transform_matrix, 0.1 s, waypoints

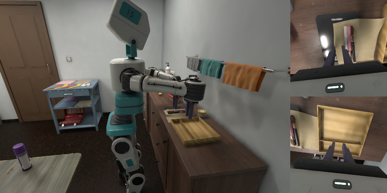R 443 -129 123, 0 0 -100, -1 -100 0, 31. L 457 183 51, 1 -1 -100, -1 -100 1, 26. Base. Camera 32 -932 588, 12 93 -35, 99 -14 -2
right matrix: 1.000 -0.009 0.001 0.443 -0.009 -1.000 0.001 -0.129 0.001 -0.001 -1.000 0.123; gripper: 0.031
left matrix: 1.000 -0.006 0.005 0.457 -0.006 -1.000 -0.007 0.183 0.005 0.007 -1.000 0.051; gripper: 0.026
base: 0.000 0.000 0.000

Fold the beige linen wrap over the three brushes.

right matrix: 1.000 -0.019 0.004 0.443 -0.019 -1.000 0.001 -0.129 0.004 -0.001 -1.000 0.123
left matrix: 1.000 -0.005 0.006 0.456 -0.005 -1.000 -0.007 0.183 0.006 0.007 -1.000 0.038
base: 0.000 0.000 -0.001
